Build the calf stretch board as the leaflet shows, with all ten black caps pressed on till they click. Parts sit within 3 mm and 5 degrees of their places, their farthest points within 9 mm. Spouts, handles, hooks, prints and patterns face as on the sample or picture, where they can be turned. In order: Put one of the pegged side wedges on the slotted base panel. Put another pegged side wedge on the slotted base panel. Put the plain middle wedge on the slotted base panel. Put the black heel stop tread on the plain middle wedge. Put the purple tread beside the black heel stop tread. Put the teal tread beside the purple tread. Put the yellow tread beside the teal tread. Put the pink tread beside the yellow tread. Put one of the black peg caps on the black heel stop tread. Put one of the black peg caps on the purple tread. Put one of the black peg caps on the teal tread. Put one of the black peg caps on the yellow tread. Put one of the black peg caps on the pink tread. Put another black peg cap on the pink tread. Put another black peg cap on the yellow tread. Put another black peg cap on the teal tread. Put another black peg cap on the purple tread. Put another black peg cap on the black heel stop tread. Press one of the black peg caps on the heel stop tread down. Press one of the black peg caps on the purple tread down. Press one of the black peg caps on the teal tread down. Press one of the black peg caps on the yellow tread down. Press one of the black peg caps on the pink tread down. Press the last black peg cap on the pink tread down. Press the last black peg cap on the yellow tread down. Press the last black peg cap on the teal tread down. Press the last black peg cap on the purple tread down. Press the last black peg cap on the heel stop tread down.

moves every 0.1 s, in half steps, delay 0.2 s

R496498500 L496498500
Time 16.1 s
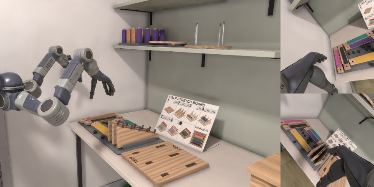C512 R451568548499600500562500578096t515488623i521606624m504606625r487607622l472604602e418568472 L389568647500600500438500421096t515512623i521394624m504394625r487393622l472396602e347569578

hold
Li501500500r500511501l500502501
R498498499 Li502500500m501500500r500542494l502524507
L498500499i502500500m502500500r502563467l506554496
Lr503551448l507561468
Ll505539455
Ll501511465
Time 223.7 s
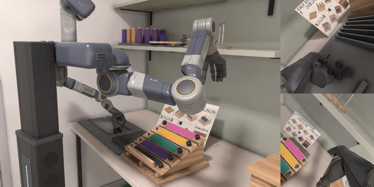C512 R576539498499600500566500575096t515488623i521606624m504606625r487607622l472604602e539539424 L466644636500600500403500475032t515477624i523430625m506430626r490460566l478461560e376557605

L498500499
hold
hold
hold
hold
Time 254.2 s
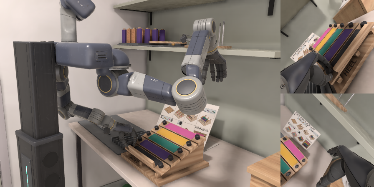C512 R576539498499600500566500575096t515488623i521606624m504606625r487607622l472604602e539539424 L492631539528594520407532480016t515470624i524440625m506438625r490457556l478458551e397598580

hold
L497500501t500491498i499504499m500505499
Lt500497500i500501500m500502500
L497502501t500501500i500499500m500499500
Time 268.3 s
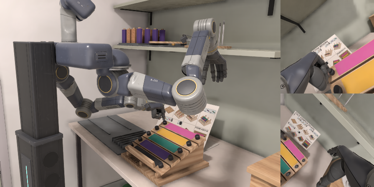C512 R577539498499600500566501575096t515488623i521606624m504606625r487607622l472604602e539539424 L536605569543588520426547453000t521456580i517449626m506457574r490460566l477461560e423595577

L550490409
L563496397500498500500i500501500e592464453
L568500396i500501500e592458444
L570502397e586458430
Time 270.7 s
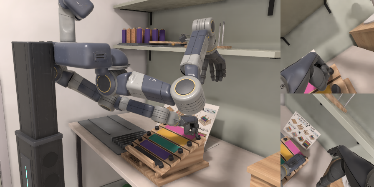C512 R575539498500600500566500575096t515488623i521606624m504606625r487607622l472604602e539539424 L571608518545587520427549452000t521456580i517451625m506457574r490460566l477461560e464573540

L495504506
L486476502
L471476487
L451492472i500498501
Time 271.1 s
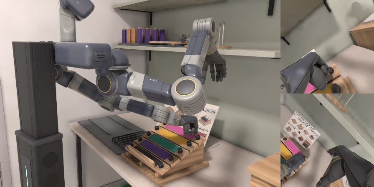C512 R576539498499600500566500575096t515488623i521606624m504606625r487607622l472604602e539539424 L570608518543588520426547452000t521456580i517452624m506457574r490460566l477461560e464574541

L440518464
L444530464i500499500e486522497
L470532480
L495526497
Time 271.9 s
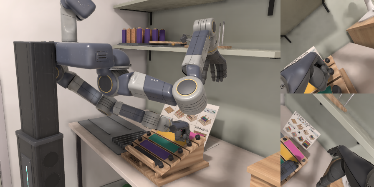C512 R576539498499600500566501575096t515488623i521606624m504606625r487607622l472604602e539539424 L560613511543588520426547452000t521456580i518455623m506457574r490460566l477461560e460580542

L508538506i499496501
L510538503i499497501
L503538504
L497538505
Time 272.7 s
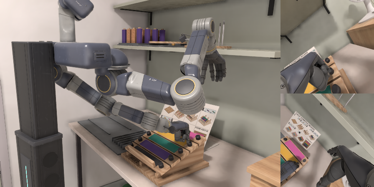C512 R575539498500600500566500575096t515488623i521606624m504606625r487607622l472604602e539539424 L559613510545587520427549452000t521456580i517453624m506457574r490460566l477461560e460580541

L501532507
L495502504
L488476498i499495502
L473474483
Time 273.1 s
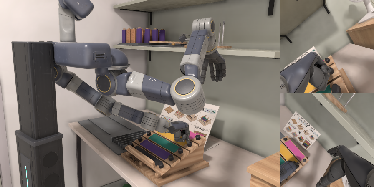C512 R575539498500600500566500575096t515488623i521606624m504606625r487607622l472604602e539539424 L559614510544587520427548452000t521456580i517452625m506457574r490460566l477461560e460580541

L451492472i500501500
L439518466e486518497
L443530466
L470532480
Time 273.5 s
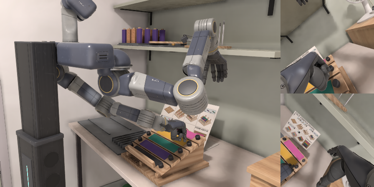C512 R576539498499600500566501575096t515488623i521606624m504606625r487607622l472604602e540539424 L552612506542588520426547452000t521456580i517450625m506457574r490460566l477461560e459582542

L496528495
L505526503
L506526505
L504532509
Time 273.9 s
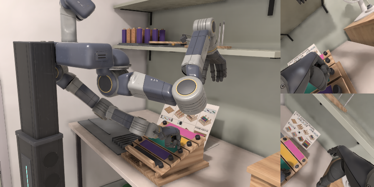C512 R576539498499600500566500575096t515488623i521606624m504606625r487607622l472604602e539539424 L548618503543588520426547452000t521456580i517452624m506457574r490460566l477461560e456585541

L503538511
L508538506
L510538503
L504540502
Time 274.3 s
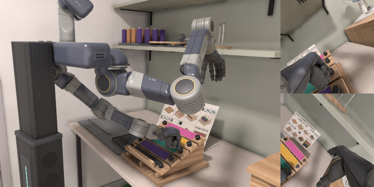C512 R575538498500600500566500575096t515488623i521606624m504606625r487607622l472604602e539539424 L548618503545587520427549452000t521456580i517454624m506457574r490460566l477461560e456585541

L498540504i499497501
L498540504i500497501
hold
L503538508i500499500
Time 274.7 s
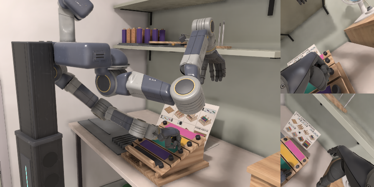C512 R575539498500600500566500575096t515488623i521606624m504606625r487607622l472604602e539539424 L548618502545587520427549452000t521456580i517452625m506457574r490460566l477461560e456585540

hold
L503532508i500501500
L498504504i501503499
L488478498
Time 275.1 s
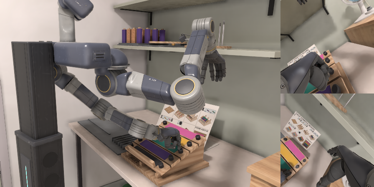C512 R575539498500600500566500575096t515488623i521606624m504606625r487607622l472604602e539539424 L547618502545587521427549452000t521456580i517450625m506457574r490460566l477461560e456586540

L472476485i500502500e501498503
L453494473i500501500e495506497
L441518467i499500500e485516490
L443530466e483518484
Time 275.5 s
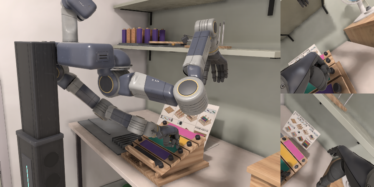C512 R577539498499600500566501575096t515488623i521606624m504606625r487607622l472604602e540539424 L544616500542588520426547452000t521456580i517451625m506457574r490460566l477461560e456586541

L467530481
L493528496
L506528505
L506528505
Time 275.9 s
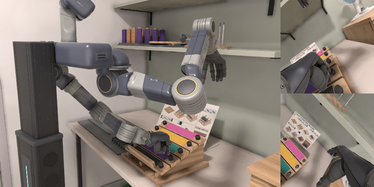C512 R576539498500600500566500575096t515488623i521606624m504606625r487607622l472604602e539539424 L535621495543588520426547452000t521456580i517452625m506457574r490460566l477461560e452589539

L503532508i500499500
L503538511i500498501
L510538507
L510538503i500499500
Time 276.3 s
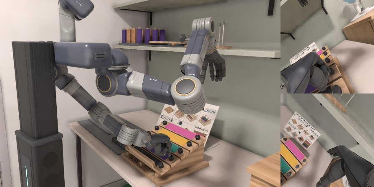C512 R575538498500600500566500575096t515488623i521606624m504606625r487607622l472604602e539539424 L536624495545587520427549452000t521456580i517454624m506457574r490460566l477461560e452590539

L504538502i500497501
L499538502
Li499497501
L502538505i499497501
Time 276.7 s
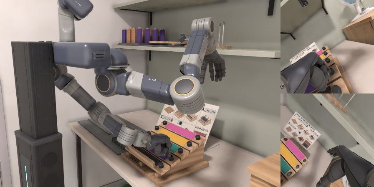C512 R575539498500600500566500575096t515488623i521606624m504606625r487607622l472604602e539539424 L536624495545587520427549452000t521456580i517453624m506457574r490460566l477461560e452590538

Li499496501
hold
L503532506
L498502504
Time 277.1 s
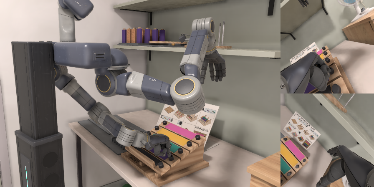C512 R575539498500600500566500575096t515488623i521606624m504606625r487607622l472604602e539539424 L536624494545587520427549452000t521456580i517451625m506457574r490460566l477461560e452590538

L488476496
L473476483
L450494470i500499501e496502491
L438518463
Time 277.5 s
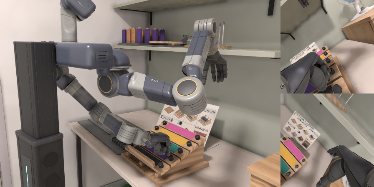C512 R577540498499600500566501575096t515488623i521606624m504606625r487607622l472604602e539539424 L535621494543588520426547452000t521456580i517452625m506457574r490460566l477461560e452590539

L443530466i500501500
L468532479i500501500
L495526497
L506526505
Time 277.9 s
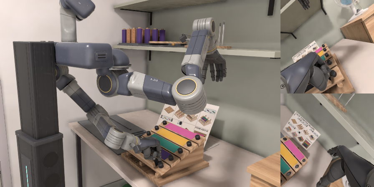C512 R576539498500600500566500575096t515488623i521606624m504606625r487607622l472604602e539539424 L524625487543588520426547452000t521456580i517451625m506457574r490460566l477461560e449592536

L506528505
L503530508
L504536509
L510538507i500498501
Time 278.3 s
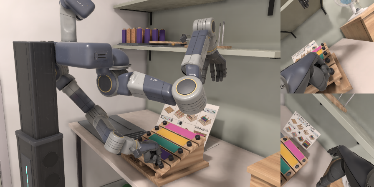C512 R575539498499600500566500575096t515488623i521606624m504606625r487607622l472604602e539539424 L524629487544587520427548452000t521456580i517453624m506457574r490460566l477461560e448593535

L510536503
L505538503
L501538503i499497501
Li499496501
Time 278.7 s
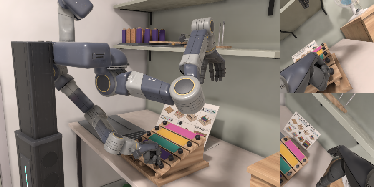C512 R575539498500600500566500575096t515488623i521606624m504606625r487607622l472604602e539539424 L524629487545587520427549452000t521456580i517454624m506457574r490460566l477461560e448593534

hold
hold
Li500499501
L504530505
L497502501
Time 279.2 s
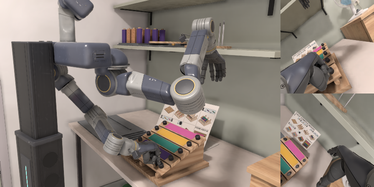C512 R575539498500600500566500575096t515488623i521606624m504606625r487607622l472604602e539539424 L524629487545587521427549452000t521456580i517452625m506457574r490460566l477461560e448593534

L493470501
L492442498i500503499e515486506
L484428501499500502500
L464422526494500511500
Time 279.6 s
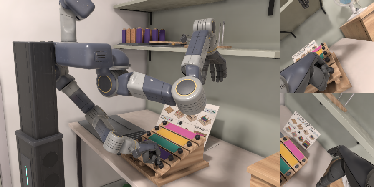C512 R577539498499600500566501575096t515488623i521606624m504606625r487607622l472604602e539539424 L523627486543588520426547452000t521456580i517450625m506457574r490460566l477461560e448593535

L450420557489498521500i500501500
L439438586486498531500e481510562
L435460603483498536500e468518569
L434474608481500537500e456522567
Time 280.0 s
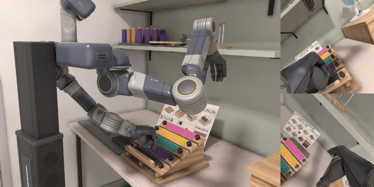C512 R576539498500600500566500575096t515488623i521606624m504606625r487607622l472604602e539539424 L517611492535592517423539449000t521456580i517451625m506457574r490460566l477461560e449592541

L435478602481502533500e452522558
L446482578486504522500
L461490552491504513500
L482496526495502506500
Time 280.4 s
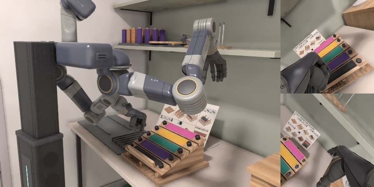C512 R576539498499600500566501575096t515488623i521606624m504606625r487607622l472604602e539539424 L502604513511599503416511446000t521456580i517452625m506457574r490460566l477461560e440597555

L493498510
hold
L498500499500500500500
hold
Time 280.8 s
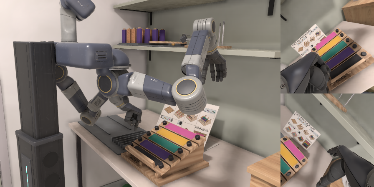C512 R576539498499600500566500575096t515488623i521606624m504606625r487607622l472604602e539539424 L497602520505600498415503448000t521456580i517452625m506457574r490460566l477461560e435599559

Lt499500508i499492502m500500504r500500501
Lt498509529i500478504m499497520r499502513l501502505
Lt495533542i502455502m498477541r498489539l501499527
Lt495551533i502455500m498445544r497453553l497475546
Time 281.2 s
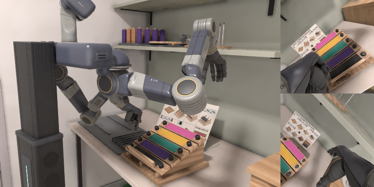C512 R576539498499600500566501575096t515488623i521606624m504606625r487607622l472604602e539539424 L497602520505600498415503448000t521456585i517449626m506457577r490460567l477462560e435599559

Lt497545515i504462496m499448529r498436539l493439538
Lt499527500m500462509r499452516l493443517
Lt499511498i502489497m500483500r500478500l498463497
Lr500489498l500485494
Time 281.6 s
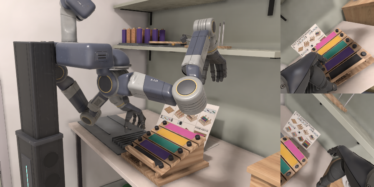C512 R576539498499600500566500575096t515488623i521606624m504606625r487607622l472604602e539539424 L497603520505600498415503448087t516505625i520401626m504406626r487410623l472422610e435599559

Ll501492496
Ll501495497
Lm500499500
hold
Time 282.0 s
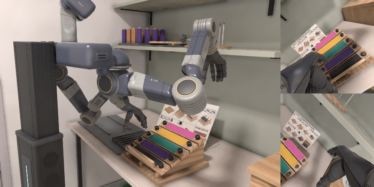C512 R576539498499600500566500575096t515488623i521606624m504606625r487607622l472604602e539539424 L497603520505600498415503448096t515512623i521394624m504394625r487395622l472398603e435599559

hold
hold
hold
hold
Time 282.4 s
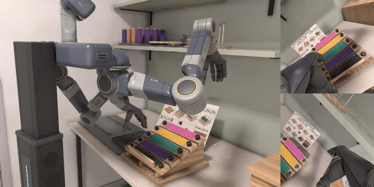C512 R576539498499600500566500575096t515488623i521606624m504606625r487607622l472604602e539539424 L497603520505600498415503448096t515512623i521394624m504394625r487393621l473398603e435599559

hold
hold
hold
hold
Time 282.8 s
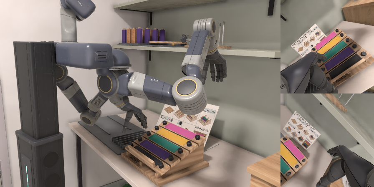C512 R576539498499600500566500575096t515488623i521606624m504606625r487607622l472604602e539539424 L497603520505600498415503448096t515512623i521394624m504394625r487393621l473398603e435599559

done
